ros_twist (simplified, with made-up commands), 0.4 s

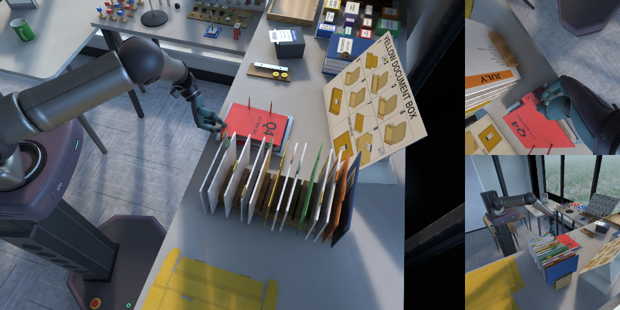R 508 321 50, 94 -25 -25, -33 -40 -86, 0, tips 16 41 124, 21 57 126, 6 52 125, -10 40 58, -21 38 54. Base. Camera 589 -329 882, -4 54 -84, 100 5 -2

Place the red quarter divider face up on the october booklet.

twist: {linear: {x: -0.063, y: 0.018, z: 0.008}, angular: {x: 0.00, y: 0.00, z: 0.00}}
gripper: {position: 0.016}
thumb: {thumb_x: -0.004, thumb_y: -0.038, thumb_z: 0.005}
index: {index_x: 0.004, index_y: 0.027, index_z: 0.001}
middle: {middle_x: 0.001, middle_y: 0.031, middle_z: 0.005}
ring: {ring_x: 0.000, ring_y: 0.001, ring_z: 0.010}
little: {little_x: 0.001, little_y: 0.000, little_z: 0.007}
cmd_vel: {linear: {x: 0.000, y: 0.000}, angular: {z: 0.000}}
